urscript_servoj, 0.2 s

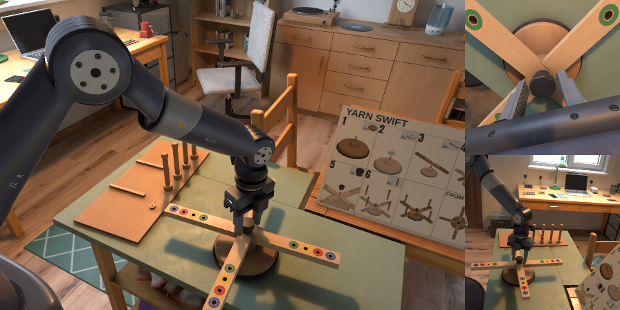R joints 36 54 69 0 57 -101, 500 -317 101, 0 0 -100, 91 -41 0, 46. Torso joints 491. Base. Camera -12 -517 682, 74 35 -57, 45 -89 2
servoj([0.6240, 0.9435, 1.2069, -0.0025, 0.9915, -1.7709])
rq_move(148)
set_torso([0.491])
set_base([0.000, 0.000, 0.0000])

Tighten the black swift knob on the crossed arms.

servoj([0.6241, 0.9429, 1.2069, -0.0026, 0.9927, -1.7697])
rq_move(185)
